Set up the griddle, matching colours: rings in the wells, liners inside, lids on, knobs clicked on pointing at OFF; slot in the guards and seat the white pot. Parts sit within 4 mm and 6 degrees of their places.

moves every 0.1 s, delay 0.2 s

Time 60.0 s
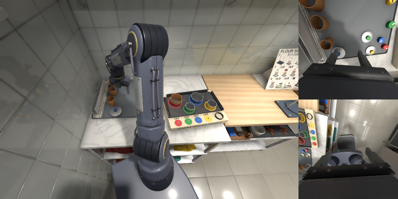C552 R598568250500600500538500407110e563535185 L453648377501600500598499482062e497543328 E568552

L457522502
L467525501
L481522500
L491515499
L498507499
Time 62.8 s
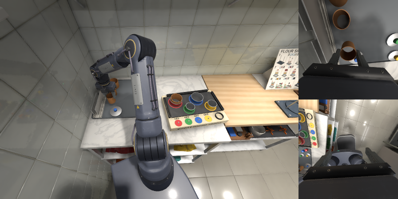C552 R598568250500600500538500407110e563535185 L433658378500600500599500484050e491557345 E568552

L553476494500503500500
L556482494500503499500
L557486494499503499500
L558488494500504500500
L559490494500504500500
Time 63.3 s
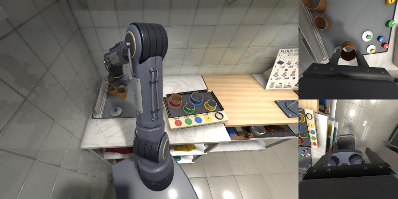C552 R598568250500600500538500407110e563535185 L458644376500600501598500480050e496540323 E568552

L558492494500503500500
L559494494499503499500
L559496494500503499500
L558497494500503500500
L558497494500503500500
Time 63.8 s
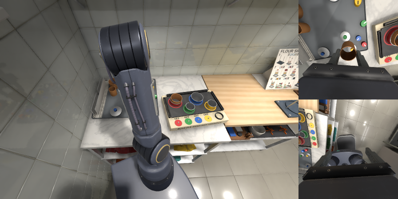C552 R598568250500600500538500407110e563535185 L489639373500600500596500473050e486536309 E568552

L558498493500503499500
L557499493500503499500
L557499494500503499500
L559499494500504500500
L560499494500504500500
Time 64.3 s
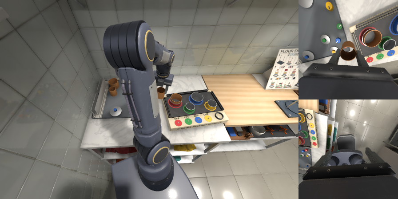C552 R598568250500600500538500407110e563535185 L519638371500600501595500468050e489536312 E568552

L559499494500504499500
L557499494500503499500
L557499494500503499500
L559499494500503499500
L558500494500503500500
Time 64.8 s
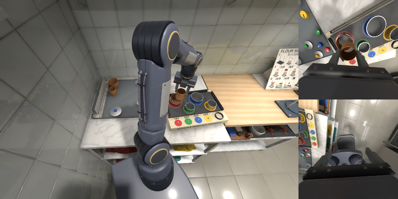C552 R598568250500600500538500407110e563535185 L546638369500600500593500462050e504538319 E568552

L558500494500504500500
L558502494
L556503494500503499500
L552506494
L546509496501502499500
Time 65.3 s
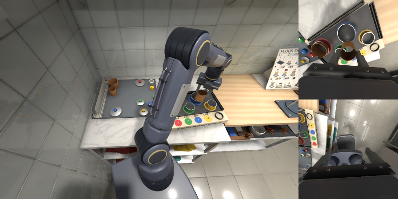C552 R598568250500600500538500407110e562535185 L580639366500600500590500457050e524544323 E568552

L531511497
L516511498
L505506499
hold
hold
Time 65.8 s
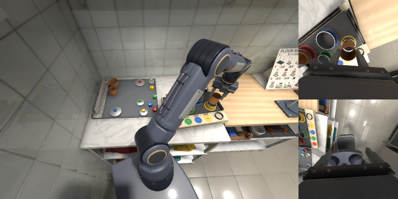C552 R598568250500600500538500407110e562535185 L599644364500600500589500454050e539552325 E568552

L499499499
hold
L499500499
L499503499
L499505500
L499505500
L499505499
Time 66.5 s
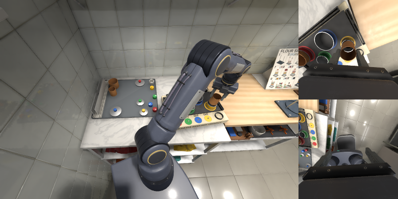C552 R598568250500600500538500407110e562535185 L600645364500600501589500454050e540553325 E568552

L499505499
L499505499
L499505499
L499505499
L499505499
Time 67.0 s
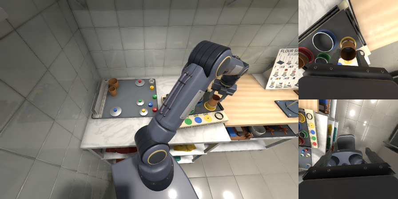C552 R598568250500600500538500407110e562535185 L600648364500600501589500454050e541554325 E568552

L499505499
L499505499
L499505499
L499505500
L500505500
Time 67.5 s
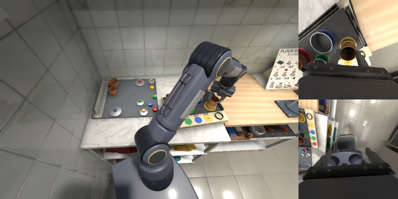C552 R598568250500600500538500407110e562535185 L599651364500600501589500454050e542554326 E568552

L500505499
L499505499
L498505499
L499505499
L500505499
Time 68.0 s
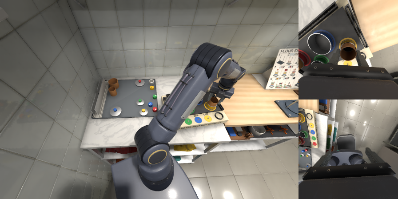C552 R598568250500600500538500407110e562535185 L600654364500600501589500454050e543556326 E568552

L500505499
L499505500
hold
hold
hold
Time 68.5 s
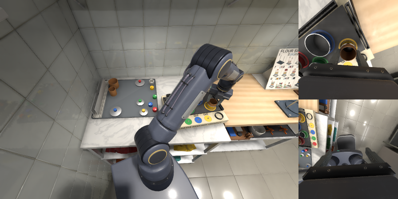C552 R598568250500600500538500407110e562535185 L599657364500600501589500454050e544557327 E568552

L499500499500500500511
hold
hold
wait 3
L500499499
hold
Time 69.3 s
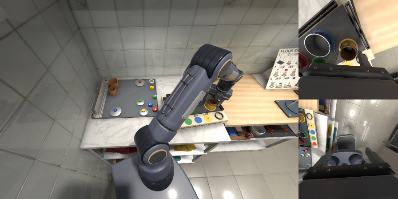C552 R598568250500600500538500407110e562535185 L599658364500600500589500454061e544557327 E568552

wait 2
L499492499
L498484500
L494472501
L486467503
L469472506
L453484509500499500500
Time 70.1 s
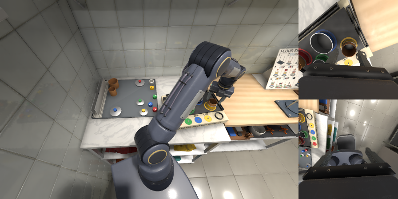C552 R598568250500600500538500407110e562535185 L599652364501600500589500454061e542555326 E568552

L443492511
L442495512499498500500
L443496512500498501500
L444496512500498501500
L443497511500498500500
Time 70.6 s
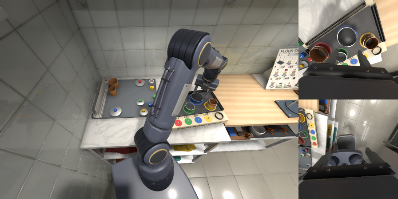C552 R598568250500600500538500407110e562535185 L574644370501600500590499456061e524545325 E568552

L443497511500498500500
L443498511500497500500
L444498512
L444499512500498501500
L443499511500498501500
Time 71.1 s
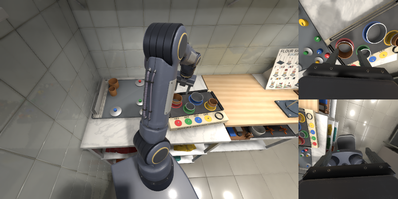C552 R598568250500600500538500407110e563535185 L545643376501600500592499460061e508540323 E568552

L443498511500498500500
L443498511500498500500
L444499511500497501500
L444500512
L443500512500498500500
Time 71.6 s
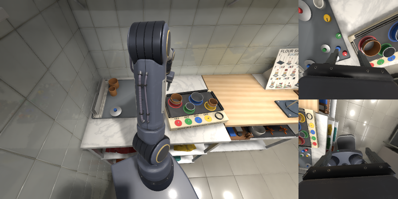C552 R598568250500600500538500407110e563535185 L516642382501600500593499463061e498539320 E568552

L443500511500498500500
L443501511500498500500
L444502511500498501500
L443502512501497501500
L444503511
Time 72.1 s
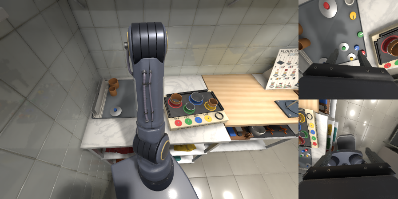C552 R598568250500600500538500407110e563535185 L487643388501600499594499467061e497540324 E568552

L445504510500498500500
L443506511500498500500
L445508512500498500500
L444510511500498501500
L445513510501498501500
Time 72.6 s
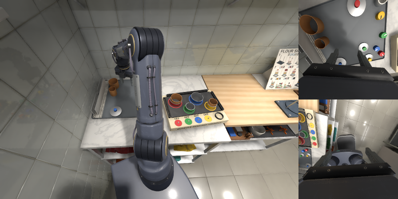C552 R598568250500600500538500407110e563535185 L459646395500600500596500470061e495548335 E568552

L448517510501498500500
L456522509
L464526507500499500500
L479523503
L491517501
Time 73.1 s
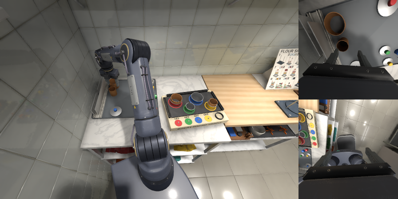C552 R598568250500600500538500407110e563535185 L433655400500600500596499473061e485563349 E568552

L498508500
hold
hold
hold
L500507499
L500514499
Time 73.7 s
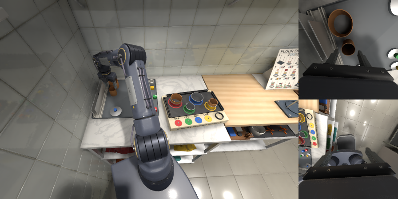C552 R598568250500600500538500407110e563535185 L429661401500600500596500474061e481569353 E568552

L500519499e501511507
L500516500
L500510499
hold
hold
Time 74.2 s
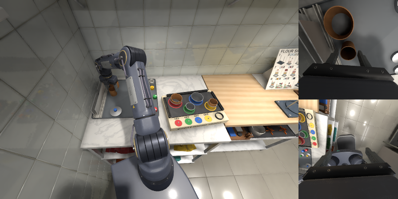C552 R598568250500600500538500407110e563535185 L429669401500600500596500474061e481573355 E568552

L500499499501500500487
hold
hold
hold
hold
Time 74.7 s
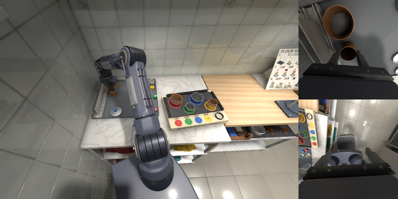C552 R598568250500600500538500407110e563535185 L429669401500600500596500474050e481573356 E568552

hold
L500491499
L501482498
L505468497
L511458495
L523453492
L534457488
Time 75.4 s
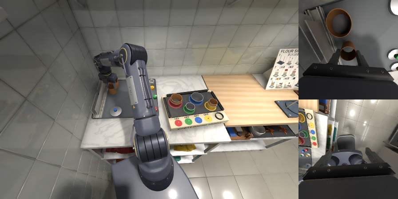C552 R598568250500600500538500407110e563535184 L430660400500600500596500474050e482569353 E568552

L543464485
L548471483
L551478482
L554482481
L554487481
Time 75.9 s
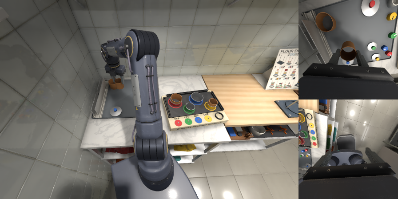C552 R598568250500600500538500407110e563535185 L450641394500600501596500474050e492551339 E568552

L555490481
L554493481
L555494481
L557496481
L556497480
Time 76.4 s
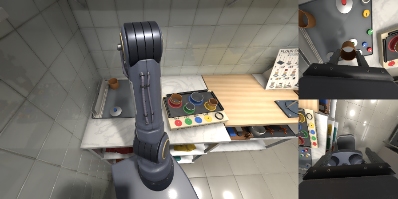C552 R598568250500600500538500407110e563535185 L478636385500600501596500474050e493539320 E568552

L555499480
L556499480
L557499481
L556499481
L556499481
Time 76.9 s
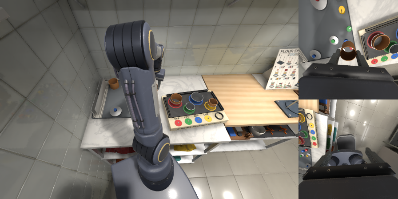C552 R598568250500600500538500407110e563535185 L508635376500600501596500473050e489536311 E568552

L555500480
L556500480
L555500481
L555502481
L553505481
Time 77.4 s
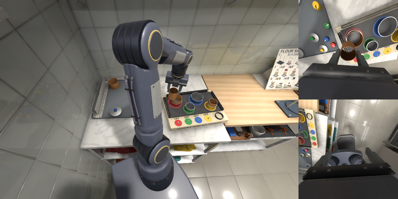C552 R598568250500600500538500407110e563535185 L537636367500600500596500474050e492537314 E568552

L548511483
L540516486
L525518491
L512515495
L502508498
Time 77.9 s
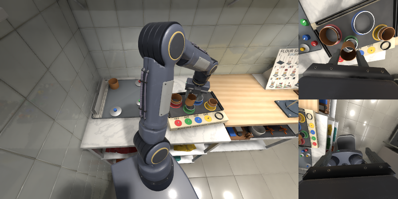C552 R598568250500600500538500407110e562535185 L562641358500600500596500474050e506539321 E568552

hold
hold
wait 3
L499501500
L499504500
L499506500
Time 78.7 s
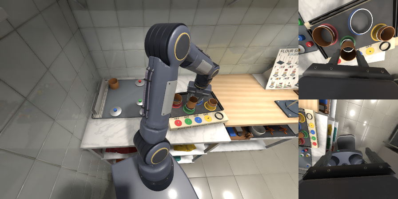C552 R598568250500600500538500407110e562535185 L563645358500600500596500474050e509540323 E568552

L499505499
L499505499
L499505499
L499505499
L499505499
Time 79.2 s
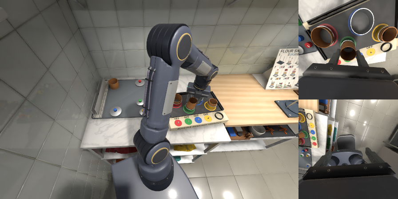C552 R598568250500600500538500407110e562535185 L563647358500600500596500474050e511541324 E568552

L499505499
L500505499
L500505499
L499505499
L499505499
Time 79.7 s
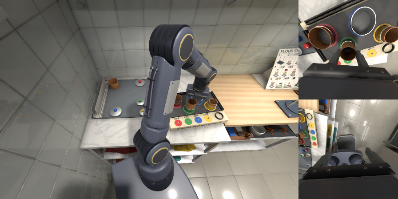C552 R598568250500600500538500407110e562535185 L563650358500600500596500474050e512542325 E568552

L499505499
L500505499
L499505499
L499505500
L499505500
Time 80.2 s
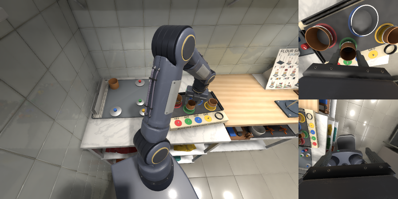C552 R598568250500600500538500407110e562535185 L563653358500600500596500474050e514543326 E568552

L500505499
L499505499
L499505499
L499504499
L500502499
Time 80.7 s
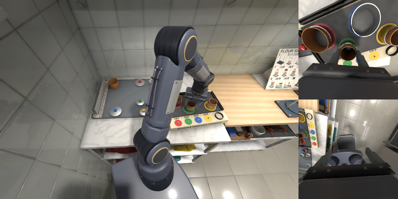C552 R598568250500600500538500407110e562535185 L563657358500600500596500474050e516544327 E568552

hold
hold
L499499499
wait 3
L500499499500500500511
hold
hold
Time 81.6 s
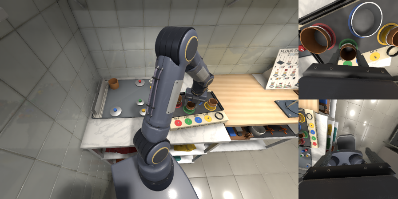C552 R598568250500600500538500407110e562535185 L563658358500600500596500474050e516544327 E568552

hold
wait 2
L499493499
L499484500500500500522
L495472502
L487467505
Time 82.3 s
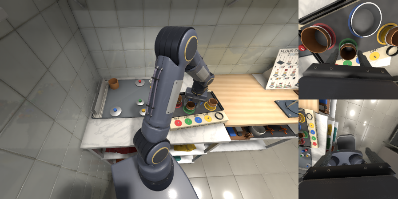C552 R598568250500600500538500407110e562535185 L563657358500600500596500474061e516544327 E568552

L472473512
L457483519
L448492523
L446495524
L447496524
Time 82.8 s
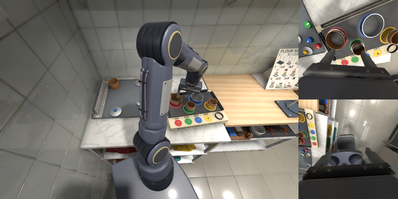C552 R598568250500600500538500407110e562535185 L550644364500600500596500474083e504540322 E568552

L448497523
L449497523
L447498524
L447498523
L447498523
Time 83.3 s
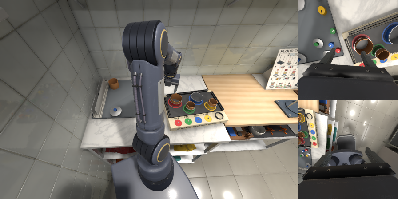C552 R598568250500600500538500407110e563535185 L523643377500600500596500474083e496538319 E568552

L448498523
L449499523
L448500524
L448500523
L448500523
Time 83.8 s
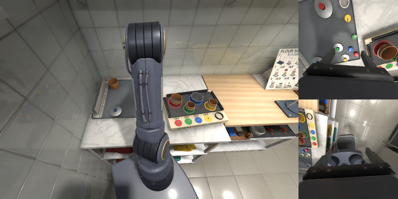C552 R598568250500600500538500407110e563535185 L496642389500600500596500474083e496540323 E568552

L449500523
L448502523
L449503522
L447504523
L449505523
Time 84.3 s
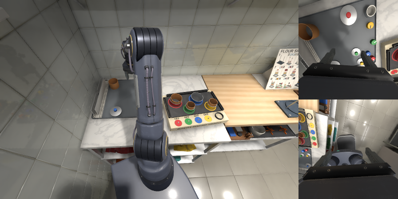C552 R598568250500600500538500407110e563535185 L470643402500600500596500474083e495548335 E568552

L447508523
L449510522
L451514522
L453518521
L460524518
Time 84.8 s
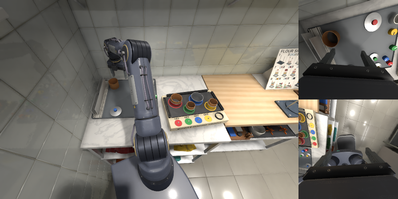C552 R598568250500600500538500407110e563535185 L443647414500600500596500474083e486564350 E568552

L468528514
L482524508
L492517503
hold
L500502499
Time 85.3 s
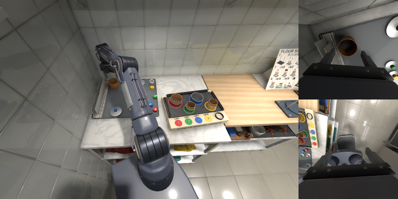C552 R598568249500600500538500407110e563535184 L427660421500600500596500474083e472585359 E568552

hold
hold
L500507500
L500514500
L500518499
L500516499
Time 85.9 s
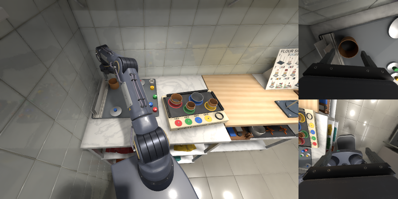C552 R598568250500600500538500407110e563535185 L427662422500600500596500474083e472587359 E568552

L501510499
hold
L500498499
L500499499500500500486
hold
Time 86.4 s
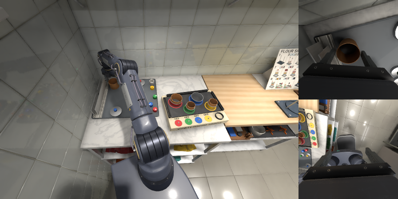C552 R598568249500600500538500407110e563535184 L427669422500600500596500474083e472590360 E568552

L500499499
hold
hold
hold
hold
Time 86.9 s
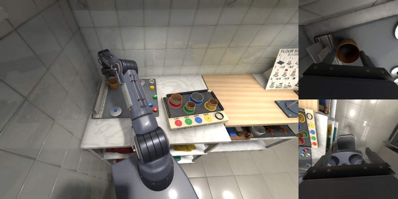C552 R598568249500600500538500407110e563535184 L427669422500600500596500474072e471590360 E568552

hold
L500491499
L501482498
L506469497
L515460494
L528456491
L539461487
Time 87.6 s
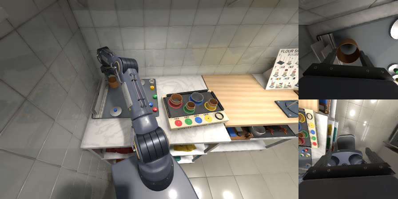C552 R598568249500600500538500407110e563535184 L427664421500600500596500474072e473586359 E568552

L547469485
L551475484
L554482483
L554486482
L555489482
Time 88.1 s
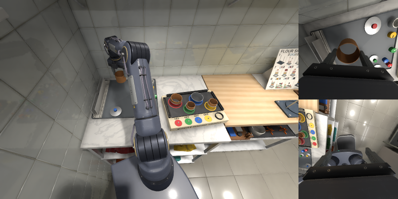C552 R598568250500600500538500407110e563535185 L448645416500600500596500474072e487564351 E568552

L555490482
L556492482
L557494482
L555496482
L555497483
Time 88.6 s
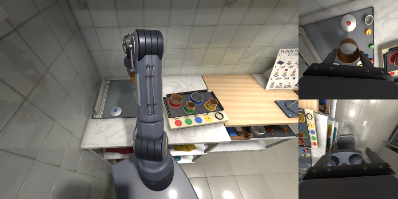C552 R598568250500600500538500407110e563535185 L477639407500600500596500474072e497550338 E568552

L555498483
L557498482
L557498481
L556499482
L556499482
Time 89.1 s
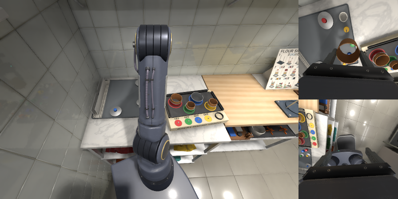C552 R598568250500600500538500407110e563535185 L503639400500600500596500474072e501544329 E568552

L556499482
L556499482
L555499482
L556499482
L557500482
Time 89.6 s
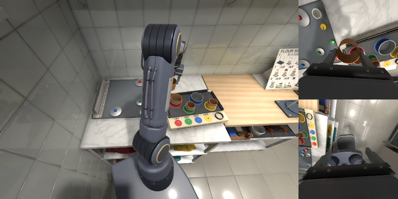C552 R598568250500600500538500407110e563535185 L536639390500600500596500474072e507543327 E568552

L556501482
L554503482
L552506483
L546509486
L531511490
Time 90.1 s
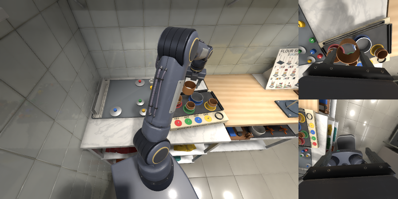C552 R598568250500600500538500407110e562535185 L565639382500600500596500474072e519545328 E568552

L515511494
L505506497
hold
hold
hold
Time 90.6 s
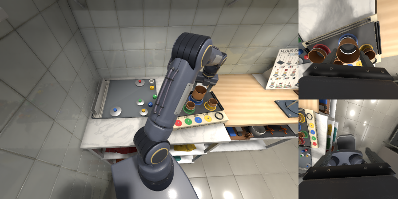C552 R598568250500600500538500407110e562535185 L579645378500600500596500474072e528549330 E568552

L499501499
L499503499
L499505499
L499505499
L499505499
L499505499
